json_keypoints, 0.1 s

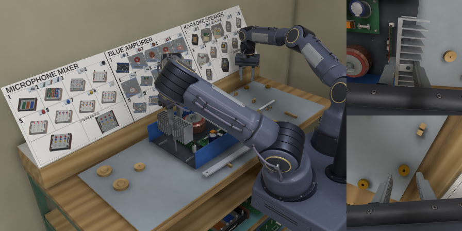R 655 -413 912, 0 0 -100, 87 49 0, 42. L 518 183 1004, 0 1 -100, 1 100 1, 29. Base. Camera -377 949 1730, 65 -55 -51, -67 -74 -6
{"right": {"points": [655.7, -413.3, 1032.2, 628.3, -428.7, 912.2, 682.5, -397.9, 912.1]}, "left": {"points": [518.1, 181.6, 1124.4, 518.1, 206.9, 1004.6, 517.7, 158.3, 1004.2]}, "base": [0.0, 0.0, 0.000]}

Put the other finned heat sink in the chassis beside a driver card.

{"right": {"points": [655.7, -413.1, 1032.1, 628.3, -428.5, 912.2, 682.5, -397.7, 912.0]}, "left": {"points": [518.5, 182.3, 1106.0, 518.3, 193.9, 986.1, 518.1, 172.7, 985.9]}, "base": [0.2, -0.1, 0.000]}
